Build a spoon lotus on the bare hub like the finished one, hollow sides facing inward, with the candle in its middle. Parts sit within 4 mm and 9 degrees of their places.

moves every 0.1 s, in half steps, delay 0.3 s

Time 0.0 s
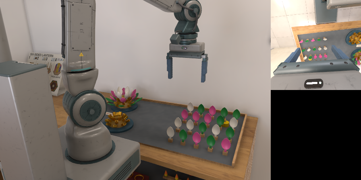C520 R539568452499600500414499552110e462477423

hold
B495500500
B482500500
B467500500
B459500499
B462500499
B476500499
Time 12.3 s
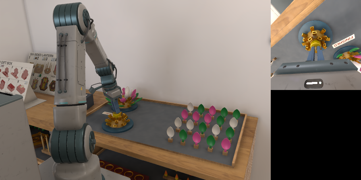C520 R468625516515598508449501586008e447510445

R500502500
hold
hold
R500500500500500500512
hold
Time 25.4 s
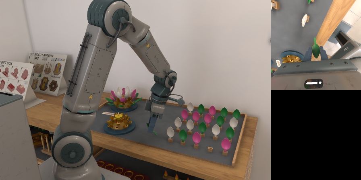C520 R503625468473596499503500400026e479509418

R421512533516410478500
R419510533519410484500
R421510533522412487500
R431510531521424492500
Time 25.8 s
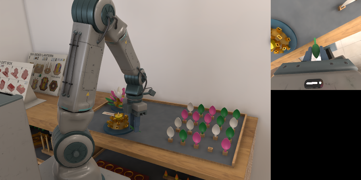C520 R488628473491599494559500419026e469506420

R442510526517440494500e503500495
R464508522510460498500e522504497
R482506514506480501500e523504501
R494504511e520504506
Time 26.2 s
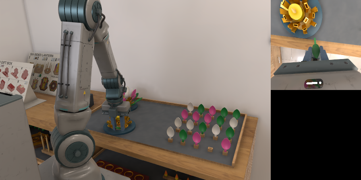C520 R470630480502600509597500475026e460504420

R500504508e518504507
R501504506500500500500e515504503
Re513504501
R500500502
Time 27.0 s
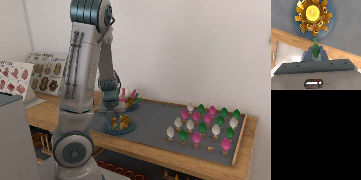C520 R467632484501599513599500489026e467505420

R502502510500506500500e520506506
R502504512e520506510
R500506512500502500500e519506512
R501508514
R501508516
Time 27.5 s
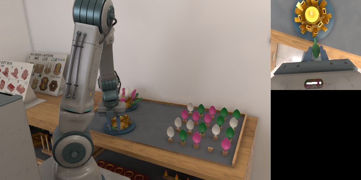C520 R467632485502599513599500487026e469506421

R501508514
R500506510
R501502506
R501500504
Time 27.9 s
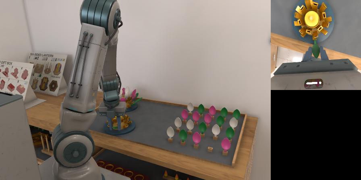C520 R467634488502599513599500486026e473507424

hold
hold
R500500502500500500513
hold
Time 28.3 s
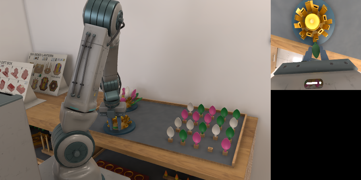C520 R468634489502599513599500486026e474508426

hold
hold
hold
hold
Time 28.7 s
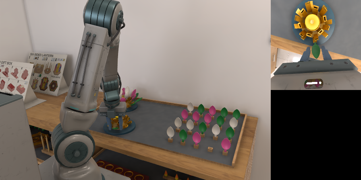C520 R468634490502599513599500486039e474508426

R499482496
R499462494e486488462
R500452492e486488454
R501456494e491490457
R503474495500506500500e497494474
R509490494498514500500e502498489
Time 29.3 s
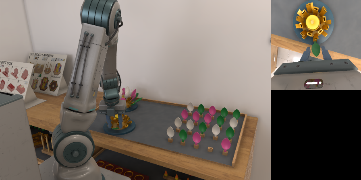C520 R467630489502599513599500486039e472507422

R524498489496534503500
R539498484493556504500
R554498476491576504500
R564498472491590506500
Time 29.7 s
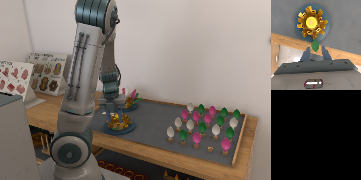C520 R468624488502599513598500481039e471506416

R567496470491598508500
R568496472492600510500
R568496472494600511500
R566496472497600513500
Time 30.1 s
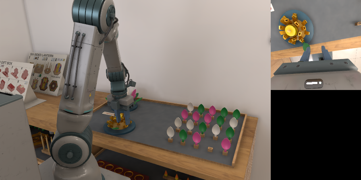C520 R479624483503600505576501435039e469505416

R566496474499600513500
R566496476500600512500
R567496478504600511500
R566496476507600513500
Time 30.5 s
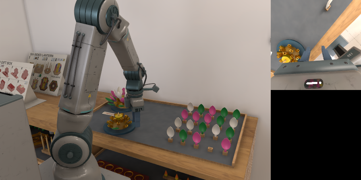C520 R493623477496600500512501401039e472506416

R569496477508600511500
R569496479510600508500
R569494479511598506500
R573494479513598505500
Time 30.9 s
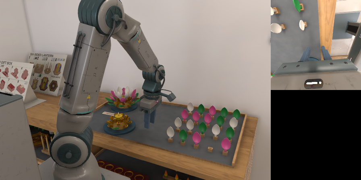C520 R507622472489599508441500419039e475507413

R575496478513598503500
R573498479513596501500
R563504481512584498500
R552514485509568496500
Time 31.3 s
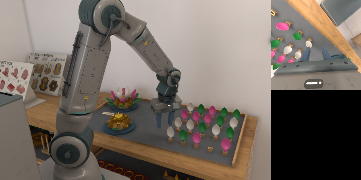C520 R522621468495597522402499479039e475506411

R535524493505544497500
R518530498502522500500
R508522500502508500500
R502514502
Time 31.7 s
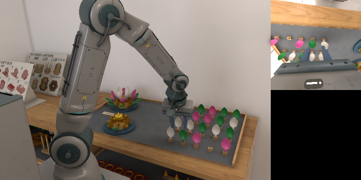C520 R536623464511595529408499540039e475507411

hold
R500502502
hold
hold
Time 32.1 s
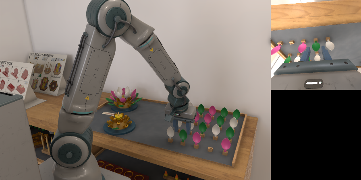C520 R538627464515595529413499549039e479508412

hold
R500504502
R503512504
R506524509498500500500
R506532511498500500497
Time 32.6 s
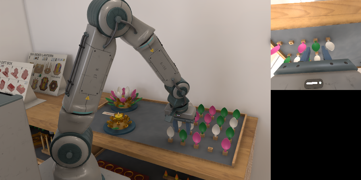C520 R538628464515595529413499549039e480508412

R504526509
R501516504
R500508502
hold
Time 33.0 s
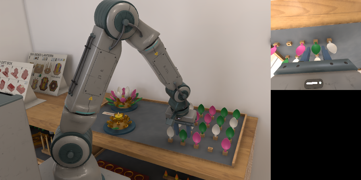C520 R539632466515595528413499549038e484510414

hold
R500498498500500500496
hold
R500500500500500500496
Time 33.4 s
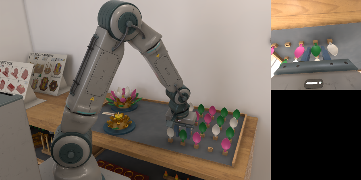C520 R540635466515595528413499549036e486511415

hold
hold
R500500500500500500496
hold
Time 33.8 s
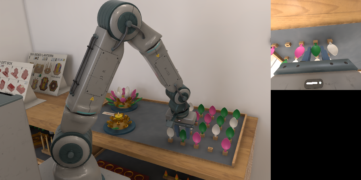C520 R540634466515595528413499549031e486511415

R500500500500500500496
hold
R500496500500500500496
R500480500
R500460500
R500426498500500500496
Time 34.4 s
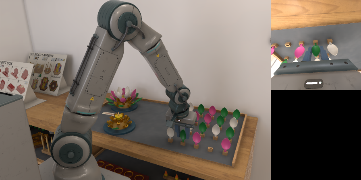C520 R540634466515595528413499549027e486511415

R500402500
R494412501498504500500
R488444502495512503500
R477482507489528508500
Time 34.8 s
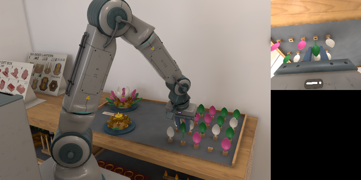C520 R540623466515595528413499549026e479508413

R462508512482544514500
R442522518476562523500
R429528523476574530500
R423530524477580536500
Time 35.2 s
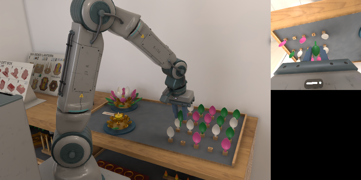C520 R536613467514597520421499561026e469505413

R420530527482582541500
R418528529489582543500
R417526534495582544500
R418526536503582544500
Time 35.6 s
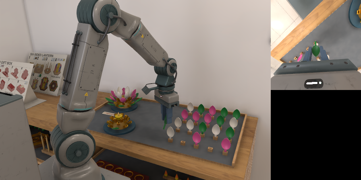C520 R521619472497600499463500593026e472507421

R420526539509582543500e524508497
R423524541515580542500e519504486
R427522542520578539500
R439520539523570530500
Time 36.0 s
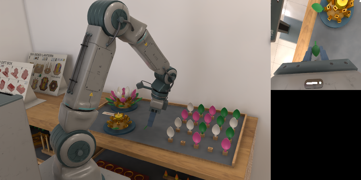C520 R504625479467594508523500597026e478510427

R454516534521556522500
R470512523515536513500
R482508514508520507500
R489504508
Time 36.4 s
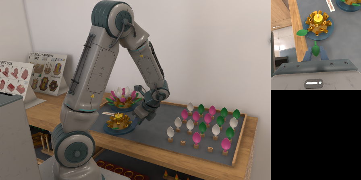C520 R489629488457581540569501572026e481511424

R495504505
R496504503
R498502502
hold
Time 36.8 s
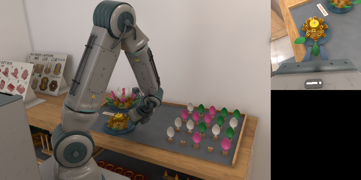C520 R486631491459576550578501563026e482511423

hold
R500500500
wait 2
R500504502502502500500
R500506502504502499500
R498506502
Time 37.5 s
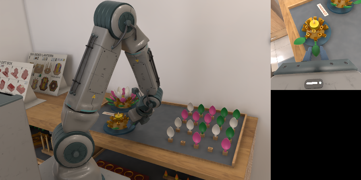C520 R485631491459576550578501563026e482511423

R495504505
R493504508
R494506509
R494506509
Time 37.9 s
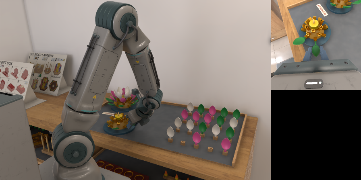C520 R485632491460576551578499562026e484512423

R492508510
R492506510
R493504508
R497502505
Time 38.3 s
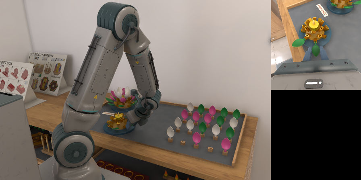C520 R484633493460576551578499562026e485512425

R498502502
hold
hold
R498500500500500500513
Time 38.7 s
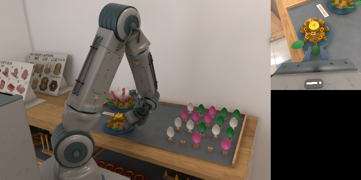C520 R482634495460576551578500562026e485513426

hold
hold
hold
hold
hold
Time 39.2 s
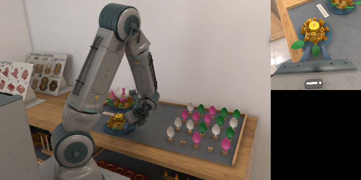C520 R482634495460576551578500562038e485513426

R508486490
R518470480
R524454468
R527448464
R525462472498496498500
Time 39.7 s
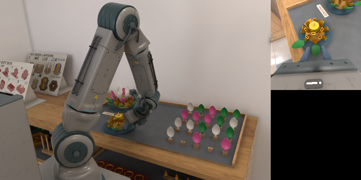C520 R483632494460576551578499562039e485513425

R521484485495488495500
R535494491490472490500
R554492487484456483500
R577492480480440473500
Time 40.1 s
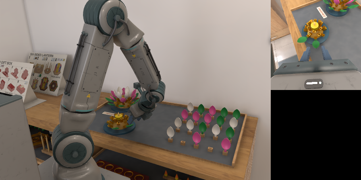C520 R488624488460576551578499563039e476508420

R595492476479428466500
R605494476481422459500
R610496477487420456500
R610498479495418456500
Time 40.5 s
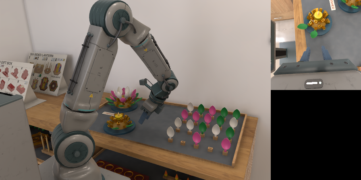C520 R502622484458587526549498587039e480510423

R613500483501418455500
R614502486507418456500
R612504491513418456500e518502478
R609508494520420461500
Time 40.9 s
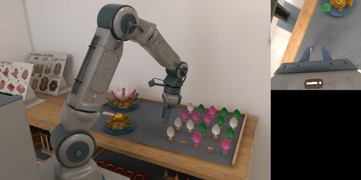C520 R525622479481598500492498600039e484513428

R605510494523422464500
R589514498524430470500
R571516499524444479500
R547516500518464486500
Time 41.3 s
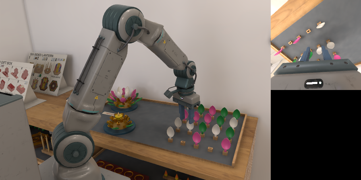C520 R545622478506600506444498583039e488514425

R525516503509482492500
R509512506504492497500
R503510504
R500506500
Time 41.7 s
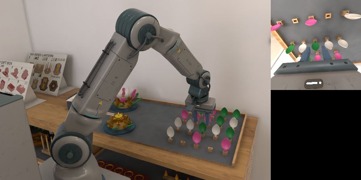C520 R561626477515595526415499553039e497518415

hold
R500500502
hold
R500500500
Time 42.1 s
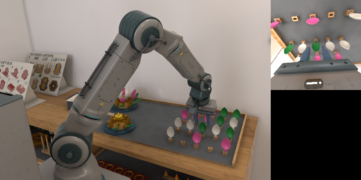C520 R562628478515595528413499550039e500519415

hold
R500500500
R500506502
R503512504498498500500
R506524507
R506532509500498502496
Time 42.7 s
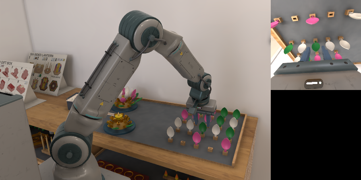C520 R562628478515595528414499550039e500519415

R504528507
R503516505500500500500
hold
hold
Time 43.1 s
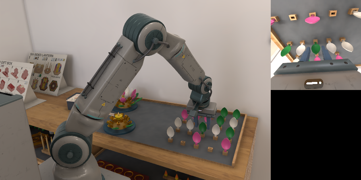C520 R563632479514595528413499549036e503522416

R500500498
R500500500500500500496
R500500500
R500500500500500500496
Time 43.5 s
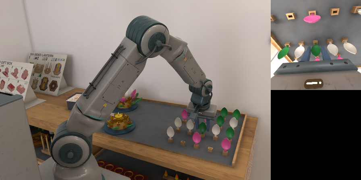C520 R564635480514595528413499549035e504523417

hold
hold
R500500500500500500496
hold
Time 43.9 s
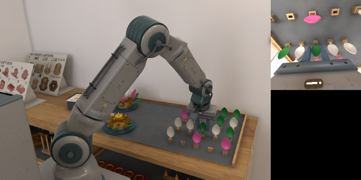C520 R564635480514595528413499549031e504523417

R500500500500500500496
hold
R498490500500500500496
R498472500
R500448500
R500426500500500500496
